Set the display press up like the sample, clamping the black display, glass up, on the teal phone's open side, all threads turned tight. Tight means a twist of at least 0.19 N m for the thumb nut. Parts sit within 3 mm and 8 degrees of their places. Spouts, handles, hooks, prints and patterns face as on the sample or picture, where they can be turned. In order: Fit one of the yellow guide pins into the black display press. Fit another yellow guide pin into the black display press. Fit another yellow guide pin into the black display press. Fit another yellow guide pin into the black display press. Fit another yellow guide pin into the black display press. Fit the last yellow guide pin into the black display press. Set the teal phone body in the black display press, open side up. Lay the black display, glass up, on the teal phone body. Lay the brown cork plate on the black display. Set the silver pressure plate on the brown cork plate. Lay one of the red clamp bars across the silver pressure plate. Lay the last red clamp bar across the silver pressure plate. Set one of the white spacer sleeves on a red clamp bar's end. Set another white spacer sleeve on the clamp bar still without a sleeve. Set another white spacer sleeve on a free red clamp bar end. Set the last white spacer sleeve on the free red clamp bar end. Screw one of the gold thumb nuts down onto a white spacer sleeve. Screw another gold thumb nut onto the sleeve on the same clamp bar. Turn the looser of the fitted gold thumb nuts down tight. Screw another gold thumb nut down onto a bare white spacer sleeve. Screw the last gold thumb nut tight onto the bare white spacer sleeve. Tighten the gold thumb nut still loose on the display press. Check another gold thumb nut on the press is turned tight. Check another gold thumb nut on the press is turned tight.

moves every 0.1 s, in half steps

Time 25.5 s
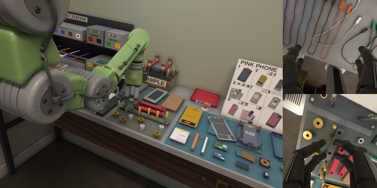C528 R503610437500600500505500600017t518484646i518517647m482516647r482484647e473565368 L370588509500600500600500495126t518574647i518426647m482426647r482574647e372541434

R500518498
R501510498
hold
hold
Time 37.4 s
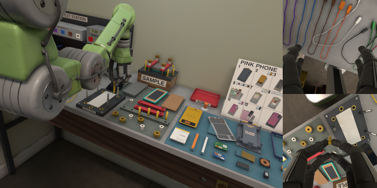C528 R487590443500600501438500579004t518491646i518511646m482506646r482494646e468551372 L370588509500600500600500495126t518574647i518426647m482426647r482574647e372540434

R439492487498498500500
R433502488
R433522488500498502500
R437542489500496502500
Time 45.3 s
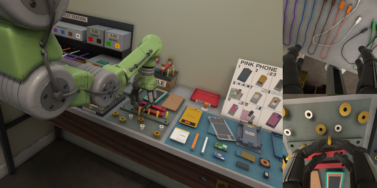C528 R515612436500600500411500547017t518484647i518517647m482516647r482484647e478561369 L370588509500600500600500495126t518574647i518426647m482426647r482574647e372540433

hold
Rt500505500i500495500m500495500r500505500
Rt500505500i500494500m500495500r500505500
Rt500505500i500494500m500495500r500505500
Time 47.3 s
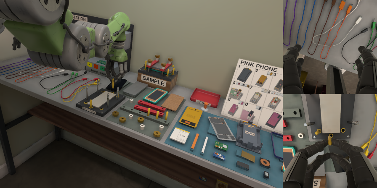C528 R481603478500600499410501544004t518491647i518510647m482506645r482494645e469540401 L370588510500600500600500495126t518574647i518426647m482426647r482574647e372540433

R496538507504498499500
R501522496
hold
hold
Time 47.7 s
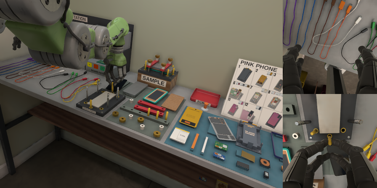C528 R481607478500600500410500543004t518491647i518510647m482506645r482494645e468541402 L370588509500600500600500495126t518574647i518426647m482426647r482574647e372540433

hold
R501504498
R501508496
R501510496500502502500
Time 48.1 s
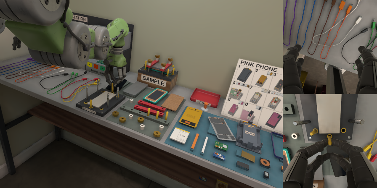C528 R481609478500600500410500543004t518491647i518510647m482506645r482494645e468542402 L370588510500600500600500495126t518574647i518426647m482426647r482574647e372540433

R501508496
R501506496
R501504496
R501504496
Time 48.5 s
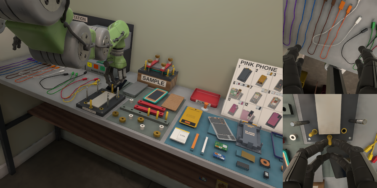C528 R481610478500600500410500544004t518491647i518510647m482506645r482494645e468542402 L370588509500600500600500495126t518574647i518426647m482426647r482574647e372540433

hold
R501502496
hold
hold
hold
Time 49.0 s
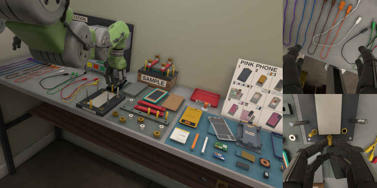C528 R481611478500600500410500544004t518491647i518510647m482506645r482494645e468542402 L370588509500600500600500495126t518574647i518426647m482426647r482574647e372540433

R501496496t500505498i500492497m500495498r500505498
Rt500500499i500499500m500499500r500501500
R501496496t500499500i500501500m500501500r500499500
R499494496t500499500i500502500m500502500r500498500
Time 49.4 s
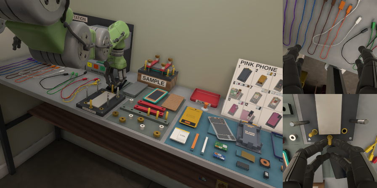C528 R481611478500600500410500544006t518489647i518512648m482507646r482493646e468542401 L370588509500600500600500495126t518574647i518426647m482426647r482574647e372540433

R499486496t500498500i500502500
R500480498t500497500i500503500m500503500r500497500
R500476498t500496499i500503499m500506500r500494500
R499478496i500502499
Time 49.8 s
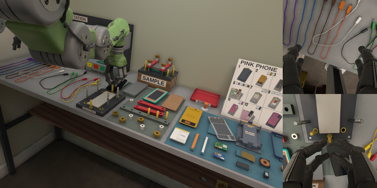C528 R481607478500600500410500544012t518486647i518514647m482510646r482490646e468542402 L370588509500600500600500495126t518574647i518426647m482426647r482574647e372540433

R499486496t500499500m500505501r500495501
hold
R501498496
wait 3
Rt500505500i500495500m500495500r500505500
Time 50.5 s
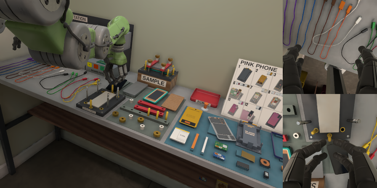C528 R481606478500600500410500544014t518485647i518515647m482514647r482486647e468541401 L370588509500600500600500495126t518574647i518426647m482426647r482574647e372540433

hold
Rt500506500i500495500m500495500r500505500
R499500496t500505500i500495500m500494500r500506500
R499504496t500505500i500495500m500495500r500505500
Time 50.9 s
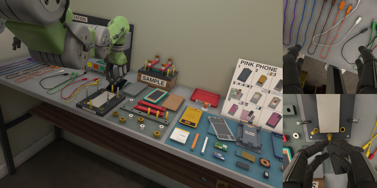C528 R481606478500600500410500544003t518492647i518510647m482509647r482491647e468541402 L370588509500600500600500495126t518574647i518426647m482426647r482574647e372540433

R501506496t500504500i500495500m500495500r500505500
R501510496t500503499i500497499m500496499r500504499
R501512496t500509496i500488494m500487494r500513494
R501516496t500507497i500490495m500489495r500511495
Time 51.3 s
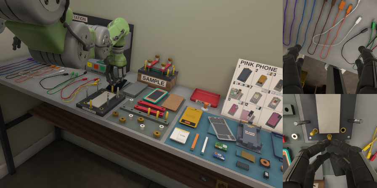C528 R481608478500600500410500544000t518495647i518507647m482506647r482494647e468542402 L370588509500600500600500495126t518574647i518426647m482426647r482574647e372540433

R501516496i500490496
hold
hold
hold
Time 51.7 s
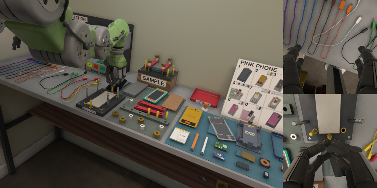C528 R481609478500600500410499544000t518495646i518507646m482506647r482494647e468542402 L370588509500600500600500495126t518574647i518426647m482426647r482574647e372540434

hold
R501502496t500504498i500493497m500492496r500508496
R501492496500498498500t500498499i500499499m500500498r500500498
R506478490500494498500t500491500i500507500m500508499r500492499
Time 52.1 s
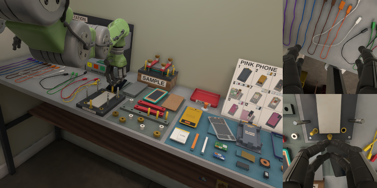C528 R481608478500600500410500543000t518494646i518507646m482507646r482493646e468541402 L370588510500600500600500495126t518574647i518426647m482426647r482574647e372540434

R512464483502486500500t500489500i500509500m500510500r500490500
R530454464502468500500
R545456443500452500500
R559470430498438500500
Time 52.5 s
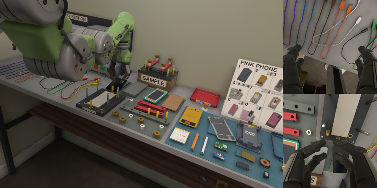C528 R488600470500600501402500518016t518484646i518516646m482516647r482484647e470544396 L370588509500600500600500495126t518574647i518426647m482426647r482574647e372540433

R565488424498432500500i500501500m500501500r500499500
R569500421498428500500
R568500419500428500500
R568500417500428498500
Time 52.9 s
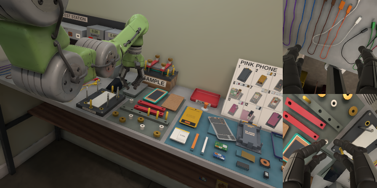C528 R502599455500600501405500468017t518484646i518516646m482516647r482484647e475547383 L370588509500600500600500495126t518574647i518426647m482426647r482574647e372540434

R567502415498428499500
R565514415498430499500
R562528420498434500500
R549536440498450500500
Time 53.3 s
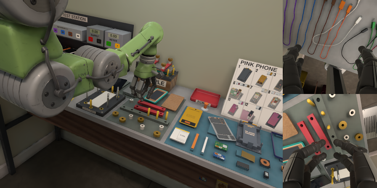C528 R515603438500600501431500427017t518484646i518516646m482516647r482484647e478549372 L370588509500600500600500495126t518574647i518426647m482426647r482574647e372540434

R533532461500468498500
R515520480500484498500
hold
hold
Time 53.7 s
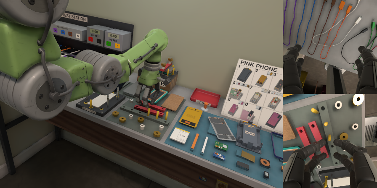C528 R519607435500600500439500421017t518484646i518516646m482516647r482484647e479551368 L370588509500600500600500495126t518574647i518426647m482426647r482574647e372540434

hold
R501510498
R503520497
R503524497
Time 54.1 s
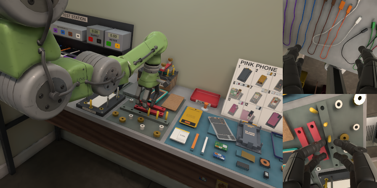C528 R519610435500600500439500421017t518484646i518516646m482516647r482484647e479552369 L370588509500600500600500495126t518574647i518426647m482426647r482574647e372540434

R501520498
R500516498
R500508498
hold
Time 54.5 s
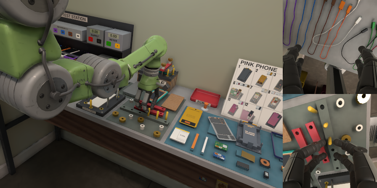C528 R519612435500600500439500421017t518484646i518516646m482516647r482484647e479554369 L370588509500600500600500495126t518574647i518426647m482426647r482574647e372540434

hold
hold
R499500496t500504500i500496500m500495500r500505500
R499502496
Rt500504500i500496500m500495500r500505500
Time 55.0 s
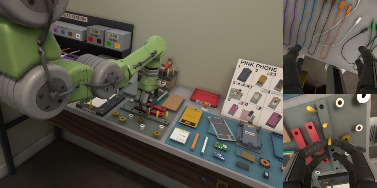C528 R519613435500600500439500421010t518487646i518513646m482513647r482487647e479554368 L370588509500600500600500495126t518574647i518426647m482426647r482574647e372540434

Rt500504500i500495500m500495500r500505500
R500498498t500504500m500495500r500505500
R500496498t500505500i500495500m500495500r500505500
R500482498t500499500i500501500m500495500r500505500
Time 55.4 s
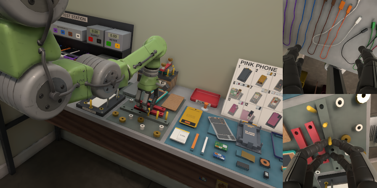C528 R519612435500600500439500421006t518490647i518511647m482508647r482492647e479554368 L370588509500600500600500495126t518574647i518426647m482426647r482574647e372540434

R500464498t500503498i500495497m500497498r500503498
R495440497500496500500t500506497i500489495m500492496r500508496
R486424495500488500500t500510495i500485493m500488493r500512493
R459436494500462500500t500510496i500486494
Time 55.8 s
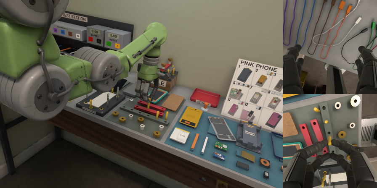C528 R517600435501600501444501417004t518490646i518510646m482506645r482494645e478549368 L370588509500600500600500495126t518574647i518426647m482426647r482574647e372540434

R430460493498434500500i500487495
R407482491498408500500
R395492492499394502500e454504474
R392500490499390502500e456520474
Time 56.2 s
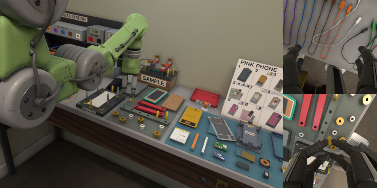C528 R497596433501600500508500400004t518490646i518510646m482506645r482494645e470547363 L370588509500600500600500495126t518574647i518426647m482426647r482574647e372540434

R397500491500388500500
R399504491500386500500
R405510493499392502500
R422532493499408502500
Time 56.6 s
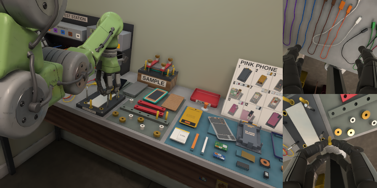C528 R476598432501600500577499436004t518490646i518510646m482506645r482494645e462548357 L370588509500600500600500495126t518574647i518426647m482426647r482574647e372541434

R441550496500430502500
R468552498500462502500
R489538499500486502500
R500518498
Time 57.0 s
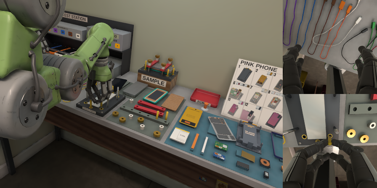C528 R470607432500600500590500457004t518490646i518510646m482506645r482494645e460552356 L370588509500600500600500495126t518574647i518426647m482426647r482574647e372541434

R501506496
hold
hold
R501502498
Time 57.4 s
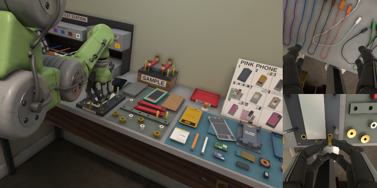C528 R470608432500600500590500456004t518490646i518510646m482506645r482494645e460552355 L370588509500600500600500495126t518574647i518426647m482426647r482574647e372541434

R503508497
R503510497e500516502 Le500498502
R501508498
R501506498
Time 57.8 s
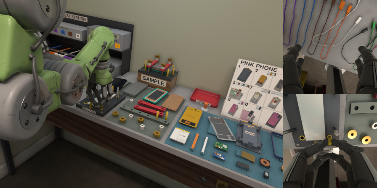C528 R471610432500600500590500456004t518490646i518510646m482506645r482494645e460554355 L370588509500600500600500495126t518574647i518426647m482426647r482574647e372541434

R501506498
R500506498
R500504498
hold
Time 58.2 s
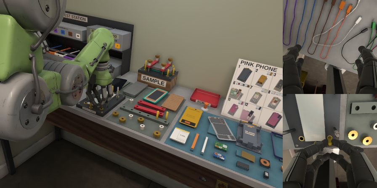C528 R471611432500600500590500456004t518490646i518510646m482506645r482494645e460555356 L370588509500600500600500495126t518574647i518426647m482426647r482574647e372541434

hold
hold
Rt500504499i500493498m500495498r500505498
R500496498t500500501i500499500m500499500r500501500
Rt500499500i500501500m500501500r500499500
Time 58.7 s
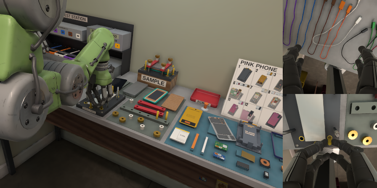C528 R470611432500600500590500456006t518489647i518511647m482507646r482493646e460555356 L370588509500600500600500495126t518574647i518426647m482426647r482574647e372541434

R501494498t500499500i500502500m500502500r500498500
R501488496t500498499
R501480496t500498499i500503499m500503499r500497499
R499476496t500497500m500503500r500497500
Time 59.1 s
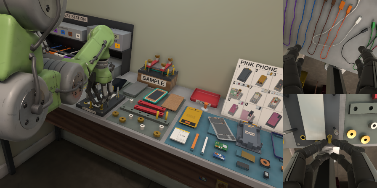C528 R471608432500600500590500456010t518487646i518513646m482509645r482491645e460554355 L370588509500600500600500495126t518574647i518426647m482426647r482574647e372541434

R499478496t500498500i500502500m500505501r500495501
R499486496m500505501r500495501
hold
hold
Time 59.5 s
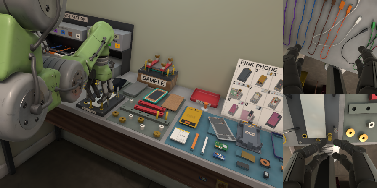C528 R470606432500600500590500456014t518485647i518515647m482514646r482486646e460553356 L370588509500600500600500495126t518574647i518426647m482426647r482574647e372541434

hold
R502500500t500503500i500497500m500498500r500502500
R502500501t500505500i500495500m500496500r500504500
Ri500495500
R501502498t500505500i500495500m500496500r500504500
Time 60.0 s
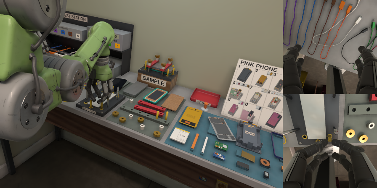C528 R471606432500600500590500456006t518489647i518511647m482511646r482489646e460553356 L370588509500600500600500495126t518574647i518426647m482426647r482574647e372541434

R501504498t500505500i500495500m500496500r500504500
R501506496t500505500i500495500m500496500r500504500
R501510496t500504500i500495500m500496500r500504500
R501516496t500501500i500497499m500499500r500501500
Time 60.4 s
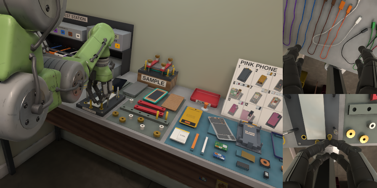C528 R471607432500600500590500456000t518494647i518507647m482507647r482493647e460553356 L370588509500600500600500495126t518574647i518426647m482426647r482574647e372541434

R500518494t500506497i500490495m500492496r500508496
R499516494
R500512494t500507497i500490495m500492496r500508496
Ri500490496
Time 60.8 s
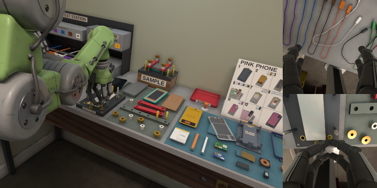C528 R470609432500600501590500456000t518495646i518507646m482506646r482494646e460555355 L370588509500600500600500495126t518574647i518426647m482426647r482574647e372541434

hold
hold
R501502496t500505498i500492497m500494498r500506498
R501492498t500498499i500499498m500501499r500499499
R505480497t500491500i500507500m500508501r500492501
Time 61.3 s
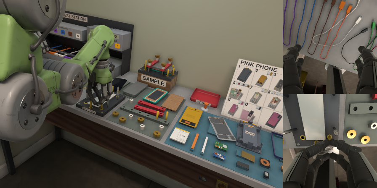C528 R471608432500600500590500456000t518493646i518507646m482507646r482493646e460554355 L370588509500600500600500495126t518574647i518426647m482426647r482574647e372541434

R514464497t500489500i500510500m500510501r500490501
R537450493
R565446488
R589460484
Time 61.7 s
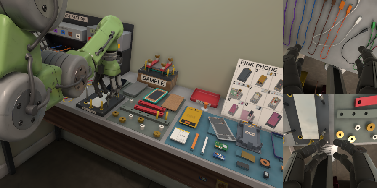C528 R480599431500600500590500456017t518483646i518516647m482516647r482484647e462550356 L370588509500600500600500495126t518574647i518426647m482426647r482574647e372541434

R605482482500502498500
R611496482
R611498482
R609500483500502500500
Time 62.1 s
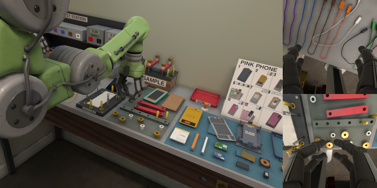C528 R503598427500600500590500455018t518483646i518517647m482516647r482484647e469547358 L370588509500600500600500495126t518574647i518426647m482426647r482574647e372541434

R609504481
R607522481
R601538483501502498500
R579542486
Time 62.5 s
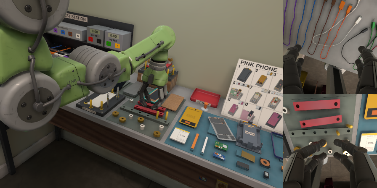C528 R525603424499600500589501454018t518483646i518517647m482516647r482484647e479547362 L370588509500600500600500495126t518574647i518426647m482426647r482574647e372541434

R551536491
R523520494
hold
Re503530505
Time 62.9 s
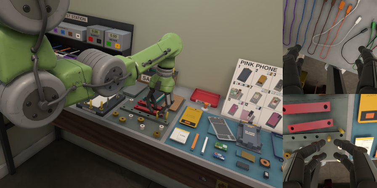C528 R530607424500600500589500454018t518483646i518517647m482516647r482484647e482549363 L370588509500600500600500495126t518574647i518426647m482426647r482574647e372541434

hold
R500500498
R500502500
R500510500
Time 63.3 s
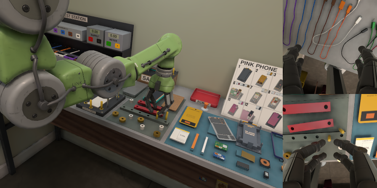C528 R530607424500600500589500454018t518483646i518517647m482516647r482484647e482550363 L370588509500600500600500495126t518574647i518426647m482426647r482574647e372541434

R498518499
R497522497
R497522497
R500516498500500500500
